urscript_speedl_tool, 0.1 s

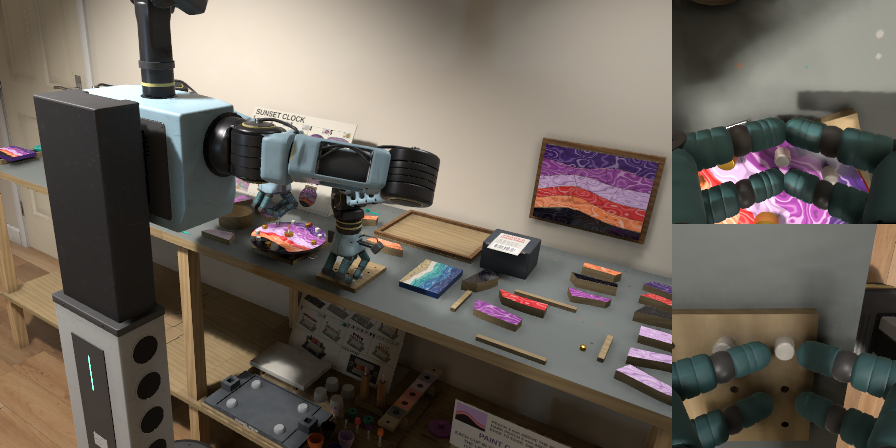R 48 639 1212, 0 100 0, -56 0 -83, 14, tips 19 -15 109, 19 15 109, -19 15 109, -19 -15 109. L -148 596 1495, 0 100 0, 81 0 58, 0, tips 19 7 109, 19 -6 108, -19 -6 108, -19 7 108. Base. Camera 649, 1 38 93, 100 -4 0

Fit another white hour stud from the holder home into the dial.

speedl(in_tool([0.000, 0.000, 0.000, 0.00, 0.00, 0.00]), a=5) # right
rq_move(238) # right
set_thumb([0.000, 0.048, 0.006]) # right
set_index([0.000, -0.046, 0.000]) # right
set_middle([0.000, -0.052, -0.002]) # right
set_ring([0.000, 0.052, -0.001]) # right
speedl(in_tool([0.000, 0.000, 0.000, 0.00, 0.00, 0.00]), a=5) # left
rq_move(255) # left
set_thumb([0.000, 0.000, 0.000]) # left
set_index([0.000, 0.000, 0.000]) # left
set_middle([0.000, 0.000, 0.000]) # left
set_ring([0.000, 0.000, 0.000]) # left
set_base([0.000, 0.000, 0.00])
